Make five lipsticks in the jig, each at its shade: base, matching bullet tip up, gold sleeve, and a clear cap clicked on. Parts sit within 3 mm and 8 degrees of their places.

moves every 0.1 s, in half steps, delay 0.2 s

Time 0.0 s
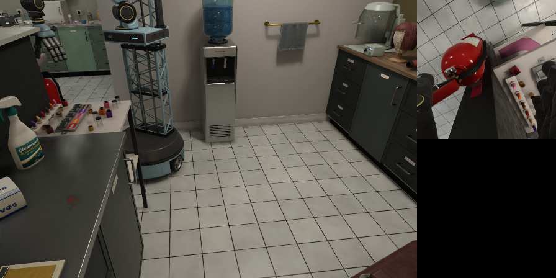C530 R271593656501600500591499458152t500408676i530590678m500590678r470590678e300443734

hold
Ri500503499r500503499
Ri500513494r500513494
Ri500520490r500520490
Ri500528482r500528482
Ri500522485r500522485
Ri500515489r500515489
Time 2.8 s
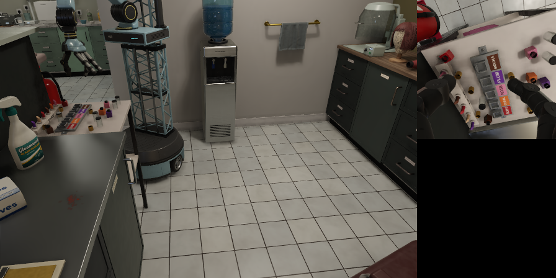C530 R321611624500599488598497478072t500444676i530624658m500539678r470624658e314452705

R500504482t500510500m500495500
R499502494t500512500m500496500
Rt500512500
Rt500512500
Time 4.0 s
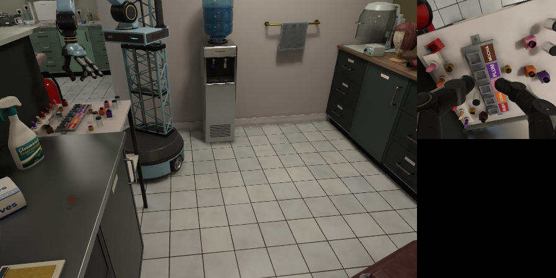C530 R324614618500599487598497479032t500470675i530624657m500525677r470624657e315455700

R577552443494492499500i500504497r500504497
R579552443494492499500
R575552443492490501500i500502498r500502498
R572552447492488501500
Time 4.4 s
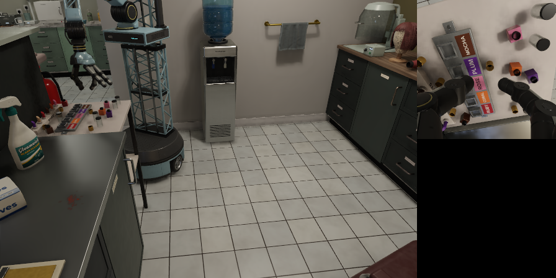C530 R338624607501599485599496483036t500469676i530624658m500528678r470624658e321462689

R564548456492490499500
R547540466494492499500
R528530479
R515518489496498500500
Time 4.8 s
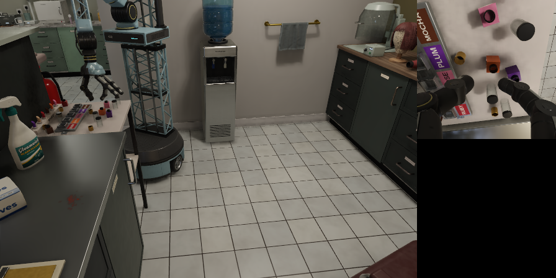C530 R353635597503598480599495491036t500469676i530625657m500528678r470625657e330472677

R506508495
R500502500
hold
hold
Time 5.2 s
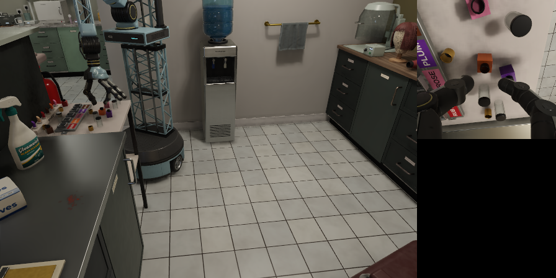C530 R356638594503598479600495492036t500469676i530625657m500528678r470625657e334476673

R500504504500498500500
R499510506
R498522504
R498532502
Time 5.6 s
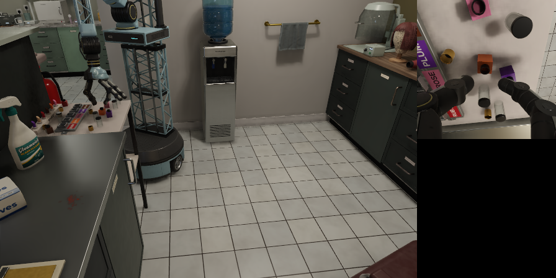C530 R356639595503598479600495493036t500469676i530625657m500528678r470625657e334476673

R500542500
R500544500t500502500m500499500
R500532500t500506500m500496500
R500518500
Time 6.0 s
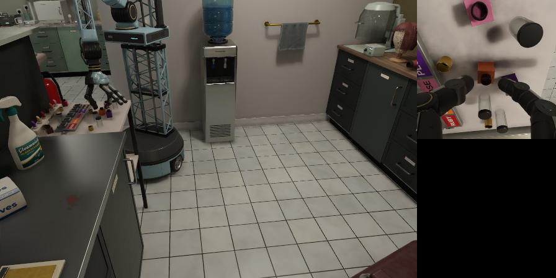C530 R355647595503598479600495493036t500469676i530625657m500528678r470625657e335481669

R500506500500498500500t500506500m500496500
Rt500504500m500496500
Rt500504499i500499501m500495499r500499501
Rt500512496i500494505m500482494r500494505
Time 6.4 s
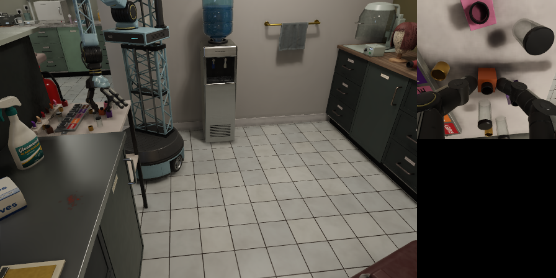C530 R355650595503598479600495494026t500475676i530625657m500524678r470625657e336483668

R500496500t500520492i500493506m500471488r500493506
R498486498500504500500t500518493i500493506m500474489r500493506
R494472497500508500500i500492506m500476490r500492506
R487468491500516500500t500514495i500492506m500479492r500492506
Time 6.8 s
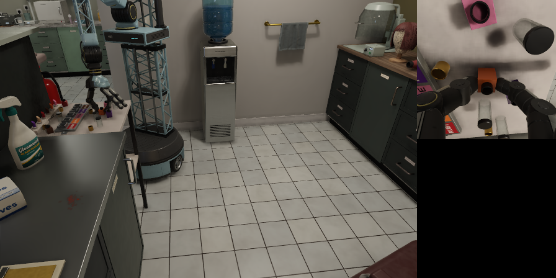C530 R355649595503598479600495493021t500477675i530619662m500521677r470619662e335482668

R476470484500526500500i500492506m500480493r500492506
R472476478500532500500t500512496i500492505m500482493r500492505
R470482477500534500500i500492505m500483494r500492505
R470486477500534500500t500511496i500493504r500493504
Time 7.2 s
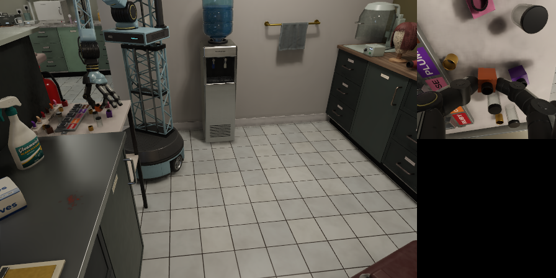C530 R351643592500598479597495476021t500477675i530610669m500522678r470610669e337479670

R468490477500536500500i500492504m500484494r500492504
R470490477500536500500
R472492478500534500500t500510497i500494503r500494503
R470494477500534500500i500494503r500494502
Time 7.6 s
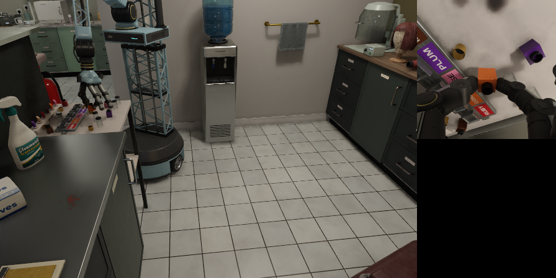C530 R344640587495598480588495452021t500477675i530600674m500522678r470600674e340479669

R468494477500534502500r500495502
R470494477498534502500
R472496476498534502500m500485495
R470498477500534500500
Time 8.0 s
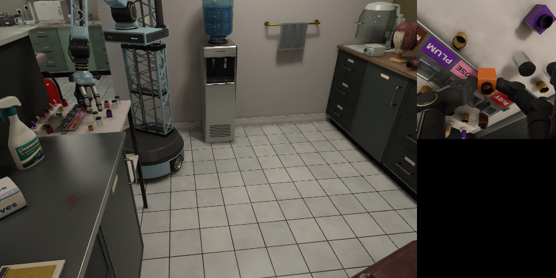C530 R338639583490598482575495434022t500477676i530595676m500522678r470595676e343480668

R470498477500534500500
R468498477500534500500t500510497m500486495
R470498477500534500500
R468500477500534502500
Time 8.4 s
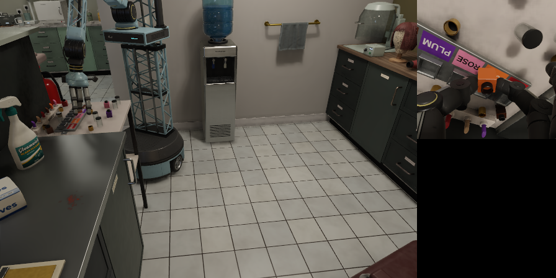C530 R332639578486598485556495417022t500477676i530595676m500522678r470594676e346484666

R470502477498534502500t500509497
R472502476498534500500
R470504479500532500500
R472504480500528500500
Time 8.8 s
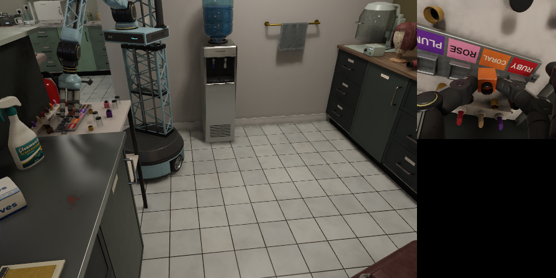C530 R326639573482598489533495406022t500477676i530595676m500522678r470594676e348489663

R480506484498522500500
R487506491498516500500
R491506495500508502500
R496504498500504502500
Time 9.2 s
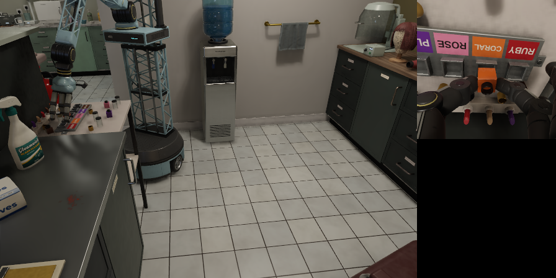C530 R320640569480598492514495401022t500477676i530595676m500522678r470594676e348494660

hold
hold
hold
R498504500500500498500
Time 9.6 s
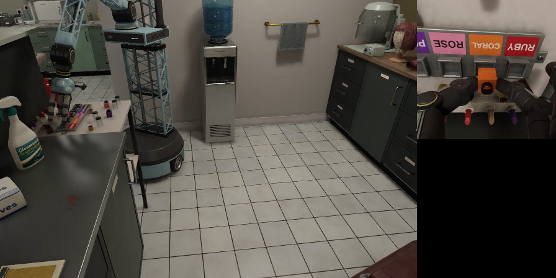C530 R320641569479598493511495401022t500477676i530595676m500522678r470594676e349496659

R498510502500500496500
R496512502
R498512500
R500512500
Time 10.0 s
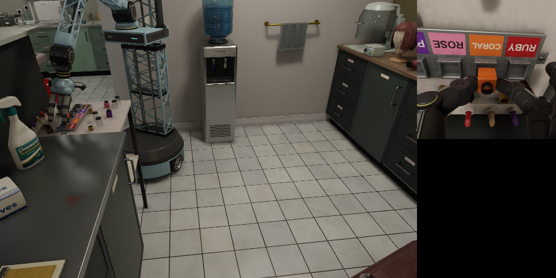C530 R319642569481598493511495401022t500477676i530595676m500522678r470594676e348496659

R500510500
R500510500
R500512500t500507498m500490497
R500512500t500502499m500497499
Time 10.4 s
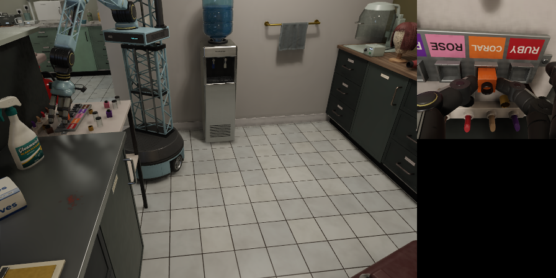C530 R319645569481598493511495401022t500477676i530595676m500522678r470594676e347498658

R500510500t500499500m500501500
R500504500
R500502500t500499500m500501500
Rm500501500
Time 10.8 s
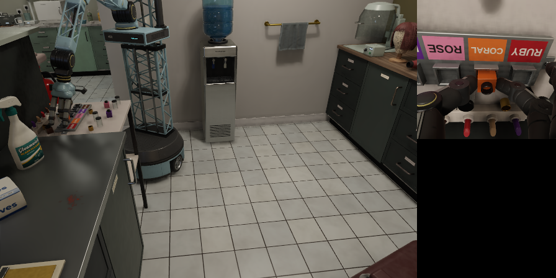C530 R319647569481598493511495401025t500475676i530595676m500523678r470594676e347500657

Rt500497500m500503500
Rt500494500i500510495m500505500r500510495
Rt500493500i500517491m500504500r500517491
Rt500496500i500521487r500517491
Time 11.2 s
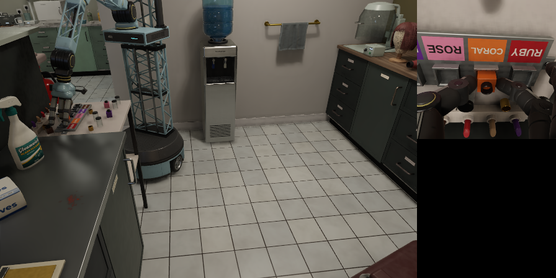C530 R319647569481598493511495401028t500473676i530595676m500525678r470595676e347500657

Rt500499500i500519487r500516490
R500490500r500514490
R500474500i500509493r500512491
R502464504i500504496
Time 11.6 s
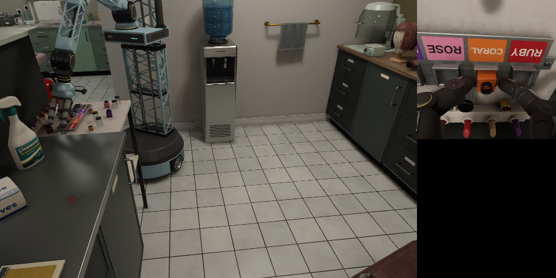C530 R319647569481598493511495401036t500469676i530618663m500528678r470614665e347500657

R505464510i500503497
R518470526500498498500r500501499
R534480549500496496500i500505496r500502498
R548486568498494496500
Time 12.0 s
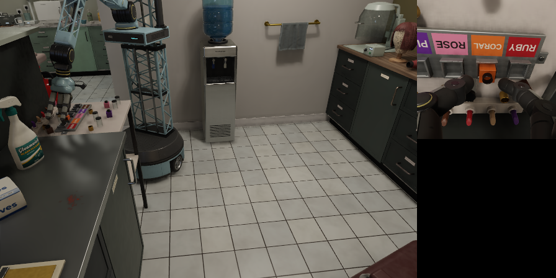C530 R320640570481598492511494401036t500469676i530621660m500528678r470623659e348495659

R555492579498494496500i500504497
R558498585499494494500i500501499r500503497
R556500587499494494500
R556504585499494494500
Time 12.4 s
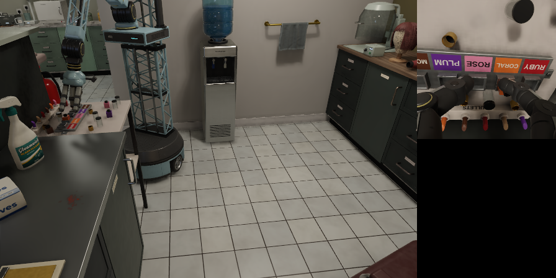C530 R331638585484598490515492402036t500469676i530626656m500528678r470623659e352483666

R560506585499494494500
R558508583499494494500i500502498
R555508581499494494500
R549510572500494496500
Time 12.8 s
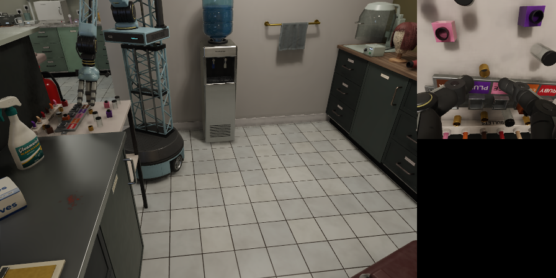C530 R343639603489599487520490402036t500469676i530623658m500528678r470623659e356473672

R541512557500496496500
R528514540
R514512523502498498500
R507506511
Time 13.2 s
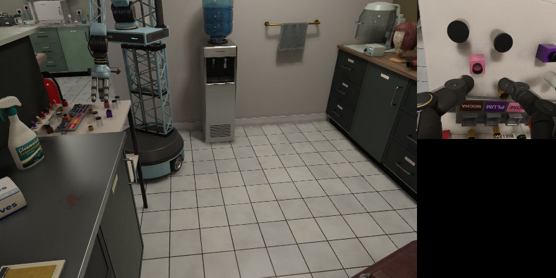C530 R353641616492599486523488403036t500469676i530623659m500528678r470623659e361468676

hold
hold
R500500500
hold
R500510500
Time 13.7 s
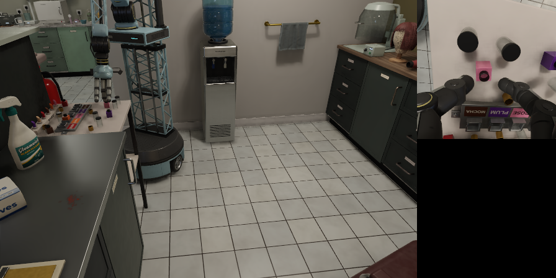C530 R354642619493599486524488403036t500469676i530623659m500528678r470623659e362468676

R498522500500498500500
R498532500500496500500
R500534500t500501500i500502498m500499500r500502498
R500524502t500505500m500496500
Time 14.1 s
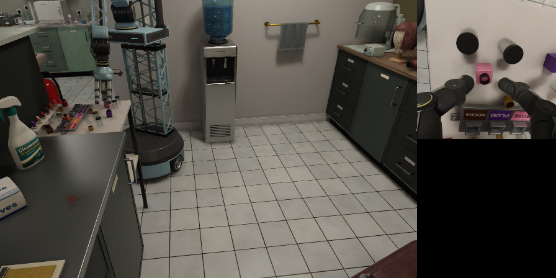C530 R354645619493599486524489404036t500469676i530623659m500528678r470623659e362470675

R500514500t500506500m500495500
R500506500m500495500
Rt500501500m500499500
Rt500509497i500501499m500487496r500501499
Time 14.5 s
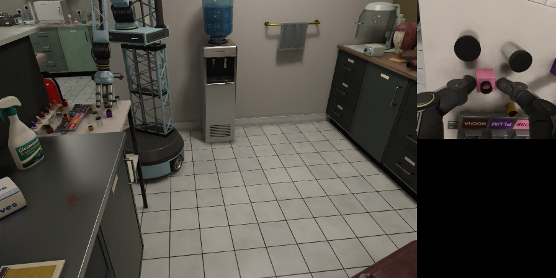C530 R354650619493599486525489404028t500473676i530622659m500525678r470622660e362474672

Rt500517494i500497502m500475490r500498502
Rt500521491i500493506m500469486r500494505
R496490496t500519492i500492506m500473488r500492506
R491478493t500518494i500494505m500475490r500491507
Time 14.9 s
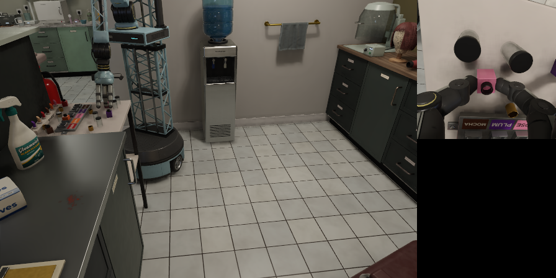C530 R354650619493599486525488404021t500476675i530619662m500521677r470620662e363474672

R476468478500504500500t500516494i500495504m500476490r500493505
R456466458502506500500i500494504m500477491r500494504
R439470441504506500500t500515495i500496503r500497502
R430472432504508500500i500498501m500479492r500496502
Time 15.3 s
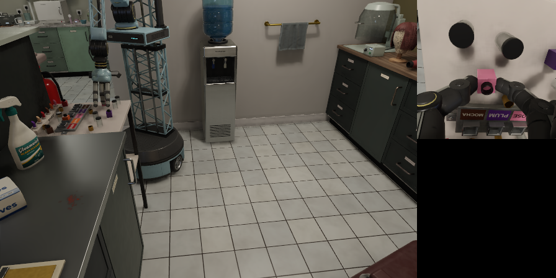C530 R351645615492599486523489403021t500476675i530611668m500521677r470611668e360472673

R426476430504510500500t500514495r500496502
R425482428502508502500m500480492r500496502
R423488427502508502500r500495503
R427492428502508500500t500513496m500481493r500495503
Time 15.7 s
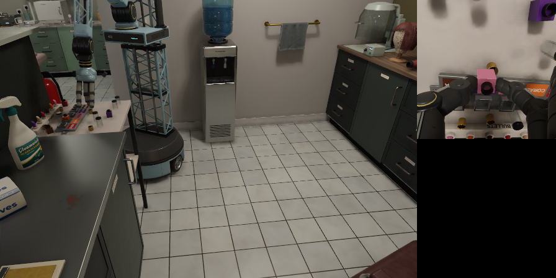C530 R336640601492599490518492402021t500476675i530604673m500521677r470605672e349473672

R434500438502508500500
R445510449502506502500
R467514465500504502500
R482516481t500512496m500482494
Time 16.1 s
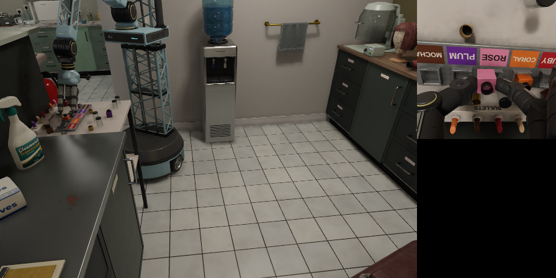C530 R320639586491599494512495401021t500476676i530603673m500521677r470600674e338484667

R493512495m500483494
hold
Rt500511496m500484494
hold
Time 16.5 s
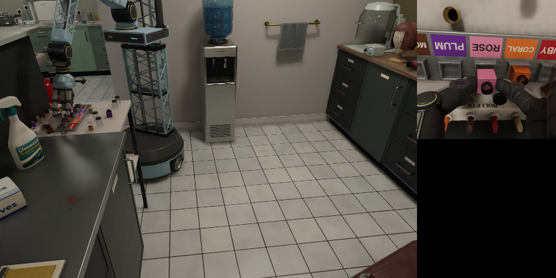C530 R318642584491599493511494401022t500476676i530603673m500521677r470600675e337487665

hold
R500502502498500498500
R500504502492500499500
R498506502492500499500
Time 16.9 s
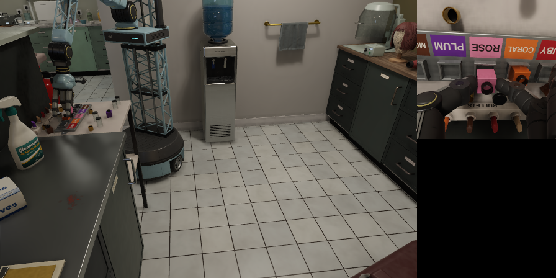C530 R318642584491599493511494401022t500476676i530603673m500521677r470600675e336487665

R500508502
R500510500
R500510500
R498508500
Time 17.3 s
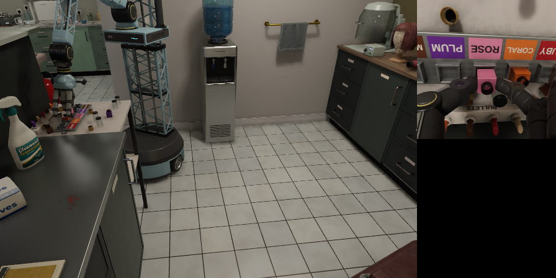C530 R318644584491599489511490401022t500476676i530603673m500521677r470600675e336487665

R500510500t500510497m500486495
R500512500t500504499i500502499m500494498
R500512500t500499500i500501500m500500501
Rm500501500
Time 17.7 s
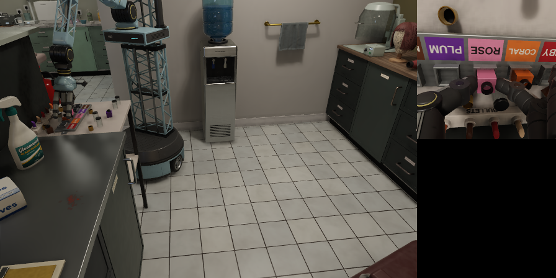C530 R318646584491599489511490401022t500476676i530603674m500521677r470600675e336488665

Rt500499500
Ri500499500m500501499
R500502502t500498500i500502499m500502500r500503498
Rt500497500i500503498m500503500
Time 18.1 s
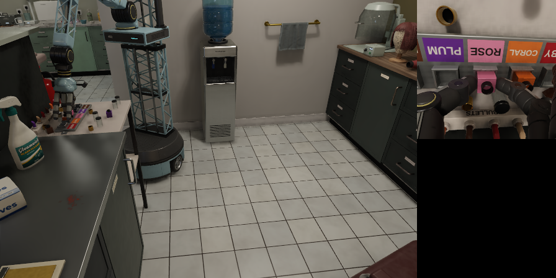C530 R318647584491599489511490401025t500474676i530603673m500523678r470600675e336489664

Rt500496500
hold
R500490500t500499500i500505497r500503498
R500474500i500508495r500507496
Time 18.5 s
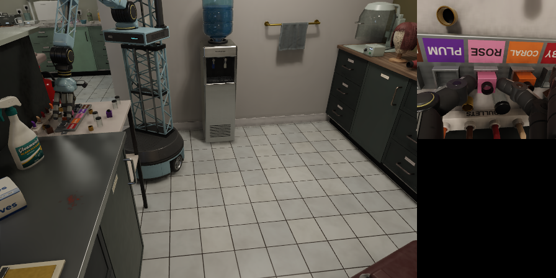C530 R318647584491599489511490401031t500471676i530602674m500526678r470603673e336489664

R497458494500498500500i500510493r500512492
R497452486500494500500i500513491m500501500r500515490
R491456469502486502500i500509494r500513490
R487472449502476502500i500515488r500510492
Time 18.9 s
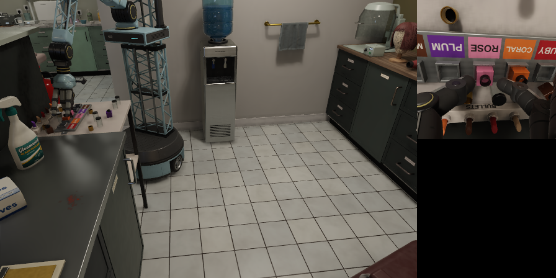C530 R318641583491599489512490401032t500471676i530608670m500526678r470611668e336486666

R484486435502468502500i500510492
R482498429502464504500i500508493r500505496
R481502427500464504500i500504496r500505496
R483508427500466504500i500502498r500504496
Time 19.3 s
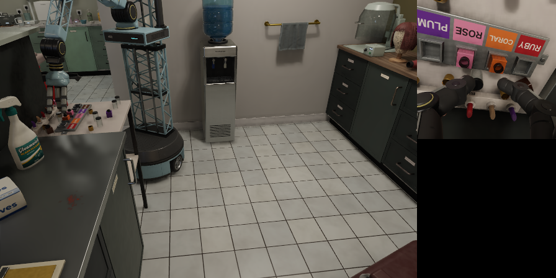C530 R315636572492599489531492405033t500471676i530621660m500527678r470620661e332488666

R484512429500466504500i500504496
R484516429498466504500i500505496r500502498
R484518435498468504500r500503497
R487520447498474504500
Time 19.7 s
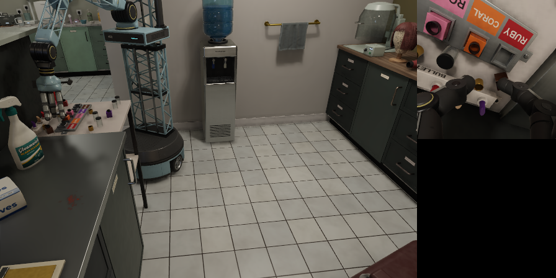C530 R311637557492599488554494416033t500471676i530621660m500527678r470621660e326501661

R490518461498480502500i500501499r500505496
R496514474498488502500
R497510486498494502500r500504496
Rr500501499
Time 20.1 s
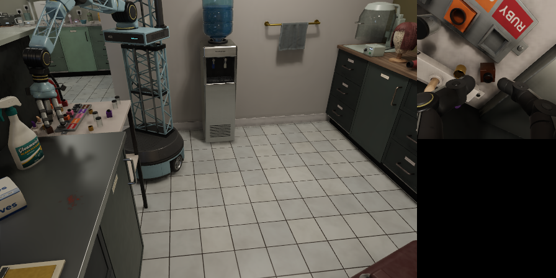C530 R309641546493599487568495427033t500471676i530625657m500527678r470623659e324515656

hold
hold
hold
R498512498500496500500
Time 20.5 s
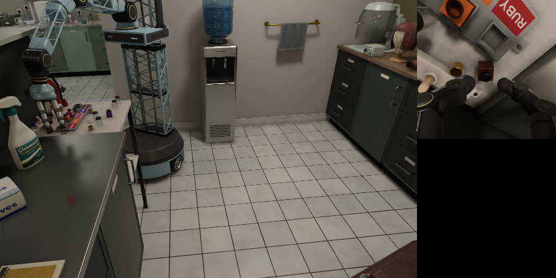C530 R308642545492599486569495428033t500471676i530625657m500527678r470625656e324517656

R498524498500494500500
R498532500
R500528498t500502500m500499500
R500520500t500505500m500495500
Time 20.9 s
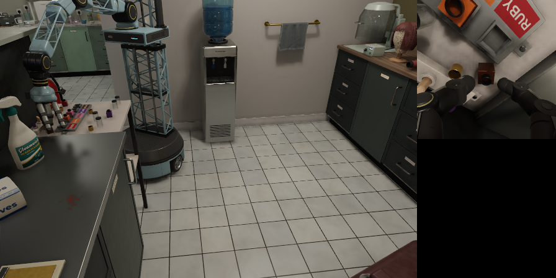C530 R308646545492599486571496430033t500471676i530625657m500527678r470625657e324519655

R500512500t500505500
Rt500505500m500495500
Rt500507498i500498502m500491497r500497502
Rt500513495i500495505m500480492r500493506
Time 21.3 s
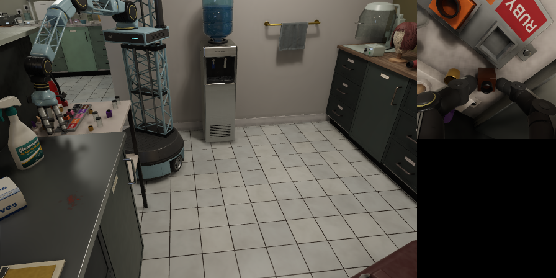C530 R308649545492599486571495430025t500475676i530625657m500523678r470625657e324523654

Rt500517493i500493506m500475489r500493506
R500498502t500514495i500492507m500479492r500492506
R500484504i500492506m500479492r500492506
R499466510500502500500t500514495i500492506m500478492r500492506
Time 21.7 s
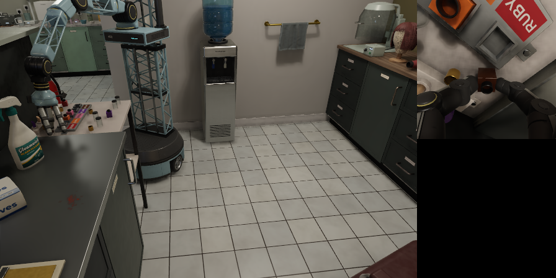C530 R308649545492599486571495430021t500477675i530619662m500521677r470619662e324523654

R501450534500508498500i500492506r500492505
R505444562500516498500i500492505r500492505
R507446584500524500500r500492505
R511458595500528500500t500513495i500497502m500479492r500492505
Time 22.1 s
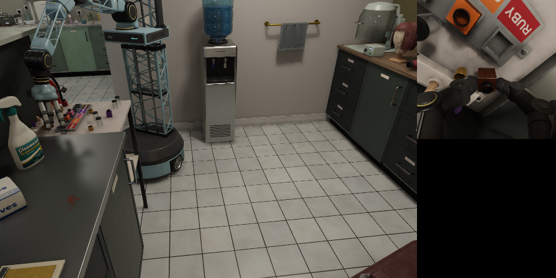C530 R309642550492599486568495427021t500477675i530611668m500521677r470609669e323515657

R509472602502530500500t500513496i500496502m500480493r500492505
R509478604502530500500i500495503
R509484606502530500500t500512496i500497501
R511490605502530498500i500497501m500481493
